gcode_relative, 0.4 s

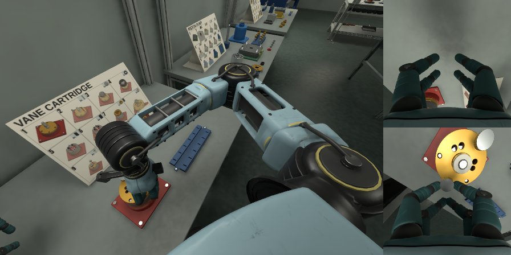R 307 -33 132, 1 -1 -100, 91 -41 1, 19, tips 18 -18 131, 19 18 131, -19 4 130, -19 -7 130. L 392 310 125, 0 0 -100, 98 20 0, 27, tips 19 22 131, 19 -22 131, -19 -22 131, -19 22 131. Base. Camera 116 -44 572, 53 -38 -76, -58 -81 0

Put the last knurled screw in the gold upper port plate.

T1 G91 G1 X0.0 Y-0.6 Z-9.6 A0.0 B0.0 C0.0 S4.5
T2 G91 G1 X0.0 Y0.0 Z0.0 A0.0 B0.0 C0.0 S27.3
